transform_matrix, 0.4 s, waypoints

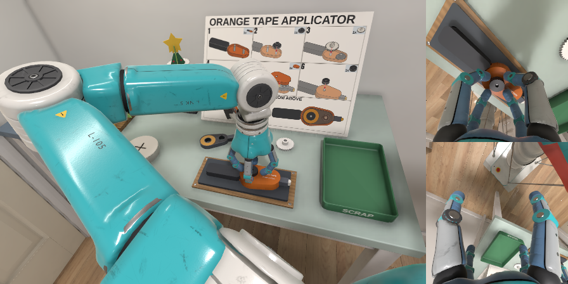R 287 43 152, 0 0 -100, 0 100 0, 126, tips 0 -73 123, 72 0 123, 0 72 123, -72 0 123. L 320 417 49, 0 0 -100, 95 30 0, 34, tips 0 24 123, 24 0 123, 0 -23 123, -24 0 123. Camera 17 249 465, 55 49 -68, 57 -81 -12
right matrix: -1.000 -0.001 -0.002 0.287 -0.001 1.000 0.000 0.043 0.002 0.000 -1.000 0.152; gripper: 0.126; thumb: 0.000 -0.073 0.123; index: 0.072 0.000 0.123; middle: 0.000 0.072 0.123; ring: -0.072 0.000 0.123
left matrix: -0.301 0.954 0.001 0.320 0.954 0.301 0.004 0.417 0.004 0.003 -1.000 0.049; gripper: 0.034; thumb: 0.000 0.024 0.123; index: 0.024 0.000 0.123; middle: 0.000 -0.023 0.123; ring: -0.024 0.000 0.123

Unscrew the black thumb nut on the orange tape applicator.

right matrix: -1.000 -0.001 -0.001 0.287 -0.001 1.000 0.000 0.043 0.001 0.000 -1.000 0.152
left matrix: 0.561 0.828 0.003 0.320 0.828 -0.561 0.003 0.416 0.004 0.000 -1.000 0.049; gripper: 0.035; index: 0.023 0.000 0.123; middle: 0.000 -0.024 0.123
